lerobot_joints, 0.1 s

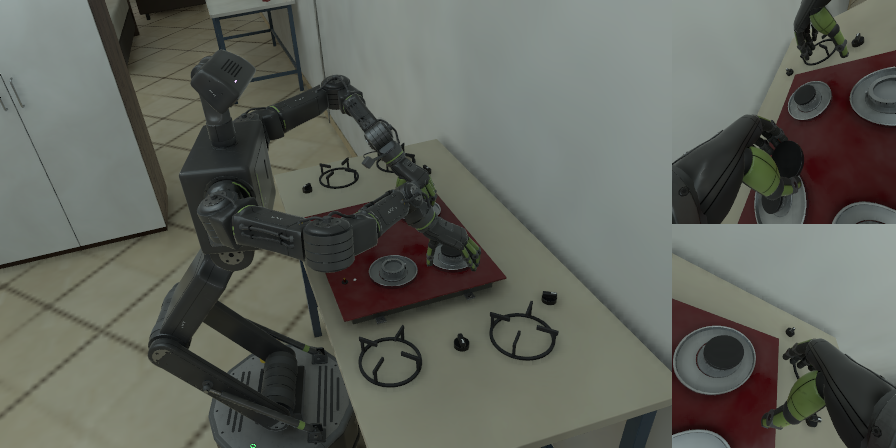R joints 101 42 -109 103 58 -64 78, 557 -177 116, 0 0 -100, 100 -10 0, 88, tips 15 -4 124, 21 98 125, 4 99 125, -13 98 122, -27 96 106. L joints 97 40 -100 111 64 -56 50, 495 72 128, 1 0 -100, -86 52 -1, 55, tips 15 -12 125, 21 -82 125, 4 -82 125, -13 -76 122, -28 -77 109. Torso joints 396. Base. Camera 374 -1249 983, -7 83 -56, 99 0 -11
{"right_j1.pos": 101.3, "right_j2.pos": 41.9, "right_j3.pos": -109.2, "right_j4.pos": 103.3, "right_j5.pos": 58.2, "right_j6.pos": -64.4, "right_j7.pos": 77.9, "right_grip.pos": 91, "right_thumb_x.pos": 15.3, "right_thumb_y.pos": -4.3, "right_thumb_z.pos": 124.4, "right_index_x.pos": 21.2, "right_index_y.pos": 98.1, "right_index_z.pos": 125.4, "right_middle_x.pos": 3.6, "right_middle_y.pos": 98.9, "right_middle_z.pos": 125.2, "right_ring_x.pos": -12.7, "right_ring_y.pos": 98.2, "right_ring_z.pos": 122.0, "right_little_x.pos": -27.4, "right_little_y.pos": 96.1, "right_little_z.pos": 106.5, "left_j1.pos": 96.7, "left_j2.pos": 39.7, "left_j3.pos": -100.2, "left_j4.pos": 111.4, "left_j5.pos": 64.0, "left_j6.pos": -55.7, "left_j7.pos": 50.4, "left_grip.pos": 57, "left_thumb_x.pos": 14.9, "left_thumb_y.pos": -12.1, "left_thumb_z.pos": 124.5, "left_index_x.pos": 20.7, "left_index_y.pos": -81.9, "left_index_z.pos": 125.2, "left_middle_x.pos": 3.6, "left_middle_y.pos": -81.8, "left_middle_z.pos": 125.5, "left_ring_x.pos": -12.8, "left_ring_y.pos": -75.7, "left_ring_z.pos": 122.1, "left_little_x.pos": -27.6, "left_little_y.pos": -77.2, "left_little_z.pos": 109.1, "t1.pos": 396.1, "forward.pos": 0.0, "left.pos": 0.0, "turn_left.pos": 0.0}

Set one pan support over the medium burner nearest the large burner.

{"right_j1.pos": 99.7, "right_j2.pos": 42.5, "right_j3.pos": -108.6, "right_j4.pos": 94.6, "right_j5.pos": 58.5, "right_j6.pos": -65.4, "right_j7.pos": 77.8, "right_grip.pos": 92, "right_thumb_x.pos": 15.2, "right_thumb_y.pos": -4.3, "right_thumb_z.pos": 124.4, "right_index_x.pos": 21.2, "right_index_y.pos": 98.9, "right_index_z.pos": 125.3, "right_middle_x.pos": 3.6, "right_middle_y.pos": 98.9, "right_middle_z.pos": 125.2, "right_ring_x.pos": -12.6, "right_ring_y.pos": 98.4, "right_ring_z.pos": 122.0, "right_little_x.pos": -27.9, "right_little_y.pos": 98.7, "right_little_z.pos": 105.1, "left_j1.pos": 95.9, "left_j2.pos": 31.2, "left_j3.pos": -98.4, "left_j4.pos": 112.8, "left_j5.pos": 60.3, "left_j6.pos": -61.2, "left_j7.pos": 60.1, "left_grip.pos": 42, "left_thumb_x.pos": 16.2, "left_thumb_y.pos": -29.7, "left_thumb_z.pos": 122.5, "left_index_x.pos": 20.3, "left_index_y.pos": -71.8, "left_index_z.pos": 124.2, "left_middle_x.pos": 4.0, "left_middle_y.pos": -74.6, "left_middle_z.pos": 124.2, "left_ring_x.pos": -12.8, "left_ring_y.pos": -75.5, "left_ring_z.pos": 122.1, "left_little_x.pos": -27.6, "left_little_y.pos": -77.1, "left_little_z.pos": 109.1, "t1.pos": 396.1, "forward.pos": 0.2, "left.pos": -0.1, "turn_left.pos": 0.0}
